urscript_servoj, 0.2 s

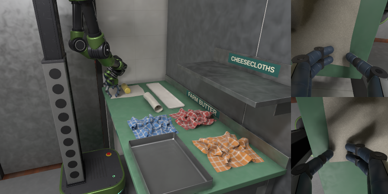R joints -57 9 58 32 -92 50, 231 114 817, 0 0 -100, 100 1 0, 23, tips 0 -21 145, 12 20 146, -12 20 146. L joints 20 -16 85 -13 -107 -19, 236 303 817, 0 0 -100, -100 0 0, 23, tips 0 21 145, 12 -20 146, -12 -20 146. Torso joints 827. Base. Camera 36 -1312 1393, 28 88 -39, 95 -31 -1
servoj([-0.9893, 0.1650, 1.0142, 0.5634, -1.6035, 0.8764]) # right
rq_move(208) # right
set_thumb([0.000, -0.021, 0.145]) # right
set_index([0.012, 0.020, 0.146]) # right
set_middle([-0.012, 0.020, 0.146]) # right
servoj([0.3513, -0.2758, 1.4795, -0.2276, -1.8606, -0.3376]) # left
rq_move(208) # left
set_thumb([0.000, 0.021, 0.145]) # left
set_index([0.012, -0.020, 0.146]) # left
set_middle([-0.012, -0.020, 0.146]) # left
set_torso([0.827])
set_base([0.000, 0.000, 0.0000])

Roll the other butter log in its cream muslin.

servoj([-0.9879, 0.1674, 1.0037, 0.5659, -1.6002, 0.8715]) # right
rq_move(245) # right
set_thumb([0.000, -0.009, 0.141]) # right
set_index([0.012, 0.010, 0.143]) # right
set_middle([-0.012, 0.010, 0.143]) # right
servoj([0.3527, -0.2748, 1.4712, -0.2269, -1.8532, -0.3384]) # left
rq_move(239) # left
set_thumb([0.000, 0.011, 0.142]) # left
set_index([0.012, -0.012, 0.144]) # left
set_middle([-0.012, -0.012, 0.144]) # left
